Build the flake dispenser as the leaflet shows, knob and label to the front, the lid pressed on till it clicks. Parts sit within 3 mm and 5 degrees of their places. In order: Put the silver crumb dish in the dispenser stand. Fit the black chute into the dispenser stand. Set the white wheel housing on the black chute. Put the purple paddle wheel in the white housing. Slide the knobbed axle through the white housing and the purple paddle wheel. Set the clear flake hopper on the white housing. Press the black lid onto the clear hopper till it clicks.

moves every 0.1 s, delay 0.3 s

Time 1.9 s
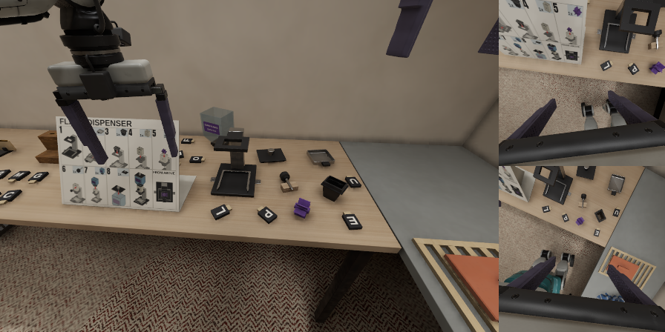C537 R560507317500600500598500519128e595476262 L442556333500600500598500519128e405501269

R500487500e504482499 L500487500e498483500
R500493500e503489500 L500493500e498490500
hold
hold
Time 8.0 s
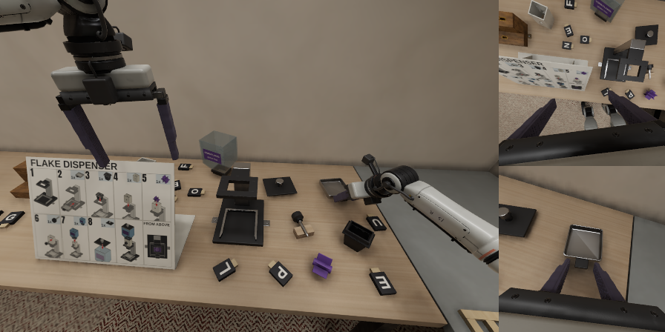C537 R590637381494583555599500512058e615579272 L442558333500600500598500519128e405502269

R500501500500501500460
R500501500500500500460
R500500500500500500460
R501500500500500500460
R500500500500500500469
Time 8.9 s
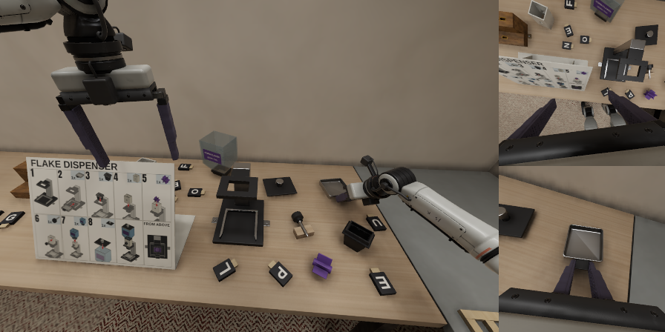C537 R590637382494583556599500512031e615579272 L442558333500600500598500519128e405502269

R488470491
R477472482501501500500
R468480475500502500500
R462487471500502500500
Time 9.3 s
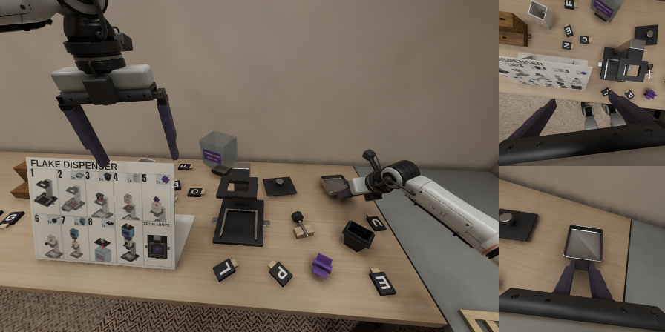C537 R588629380494583555599500511031e617576272 L442558333500600500598500519128e405502269

R459491469500502500500e498507496
R459491468500502501500e495510498
R459490469500502501500e492511502
R459491469e489511505
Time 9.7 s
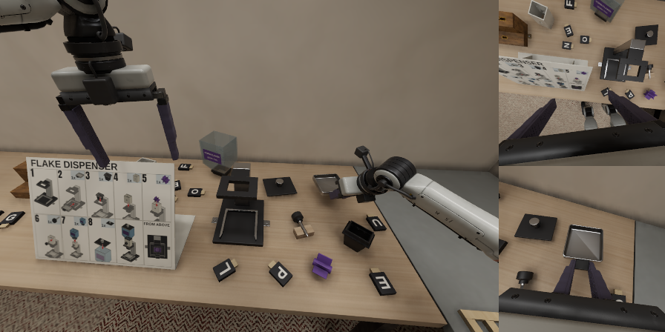C537 R573622368496583556600499508031e618576269 L442558333500600500598500519128e405502269

R459492469500502500500e485513508
R459493468e481516510
R459495468499502500500e477518511
R459497468499502501500e476513514
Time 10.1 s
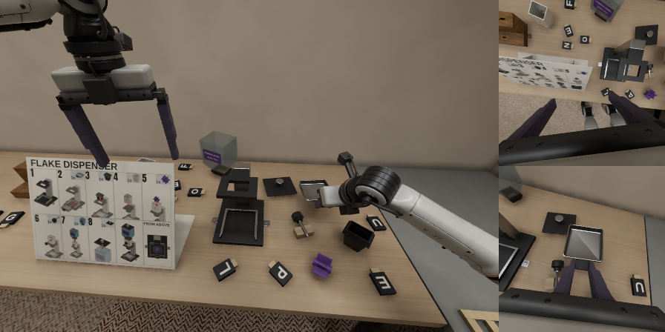C537 R555618354498582556600500505031e614582271 L442558333500600500598500519128e405502269

R458498469500502501500e478503520
R458500469e478497525
R459502468500501500500e474495527
R459505468499502500500e469495528
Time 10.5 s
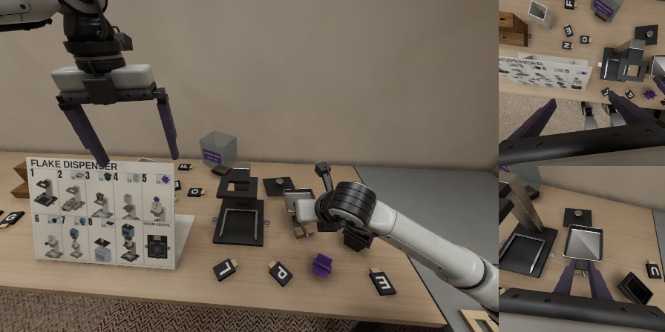C537 R537616340499583556600500501031e603587278 L442557333500600500598500519128e405502269

R459506468499502500500e464494528
R459507468499502501500e460494526
R459508468500502501500e456493524
R459509468e451490522
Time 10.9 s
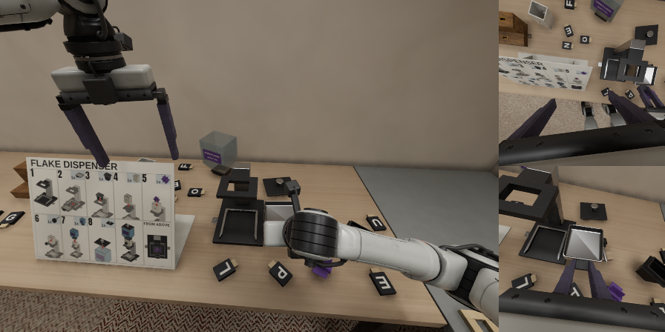C537 R519618326501583556600499498031e590585290 L442558333500600500598500519128e405502269

R459508468499502500500e447480524
R460509469e445474522
R464513475499502500500e451480513
R470517483e461486505
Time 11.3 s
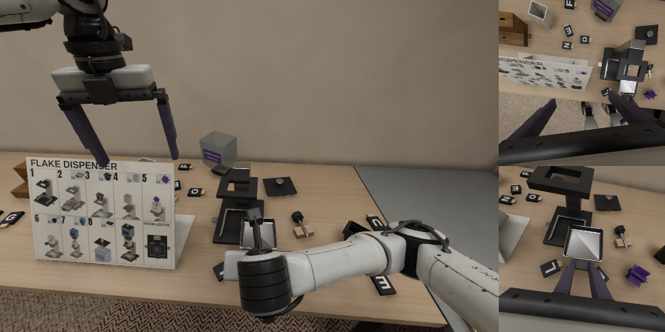C537 R501621312503582557600500495031e568579300 L442557333500600500598500519128e405502269

R482516496e479487504
R493514505500500501500e495487506
R499509506e501489505
R501503503e501491504
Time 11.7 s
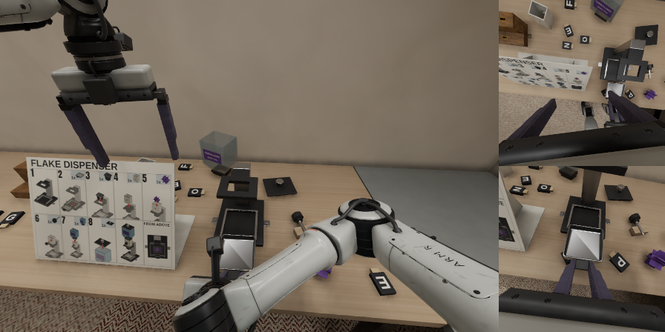C537 R489628305505583556600499493031e551572304 L442558333500600500598500519128e405502269

Re500495502
hold
hold
hold
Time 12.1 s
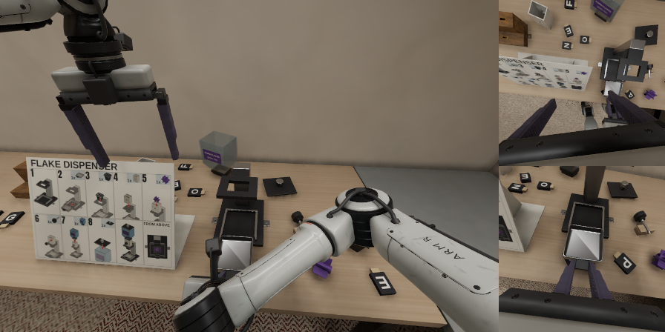C537 R488630306504583556600500493031e551568306 L442558333500600500598500519128e405502269

R500504505499500501500e503493503
R501507511498500501500e505485506
R502506517498500500500e506480508
R502503521e506480507
R502501524e508485505
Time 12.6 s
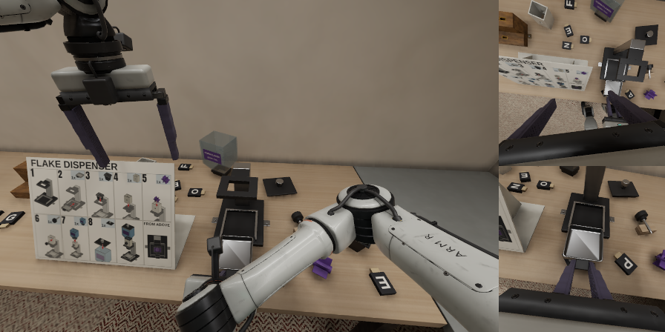C537 R488632309504584555600500493031e552565307 L442558333500600500598500519128e405502269

R502500525e509491503
R502500526
R502499526
R502499525
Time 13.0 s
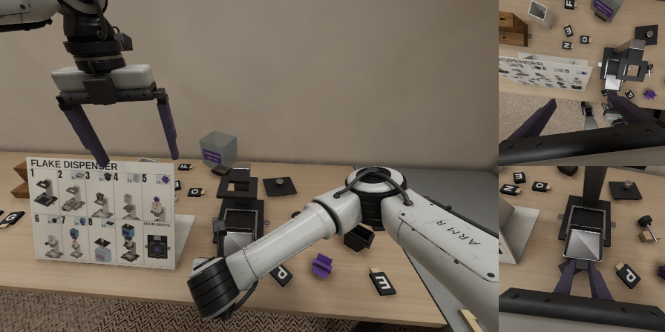C537 R489633319504584554600500493031e555559309 L442558333500600500598500519128e405502269

R502500524
R501500519
R500499513
R501500509
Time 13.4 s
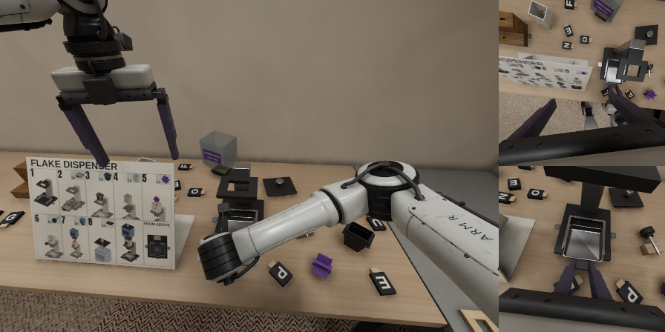C537 R490633330504584554600500493031e558556310 L442558333500600500598500519128e405502269

R501500508
R500500506
hold
hold
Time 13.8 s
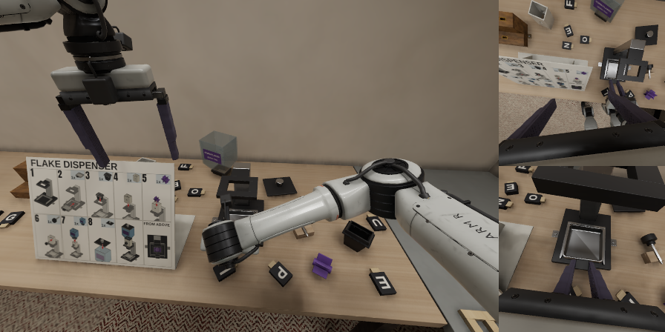C537 R490633335504584554600500493031e559556310 L442557333500600500598500519128e405502269

hold
R500500500499500500513
hold
hold
hold
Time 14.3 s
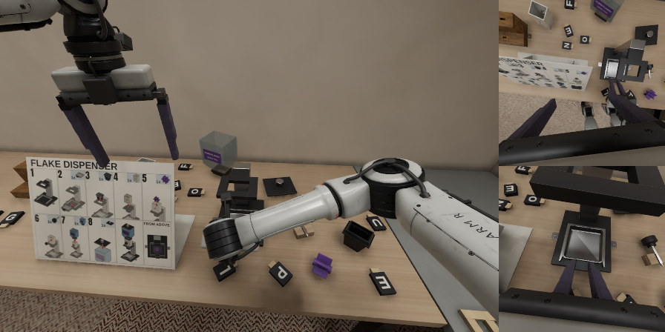C537 R490633335504584554600500493031e559555310 L442557333500600500598500519128e405502269

hold
hold
hold
hold
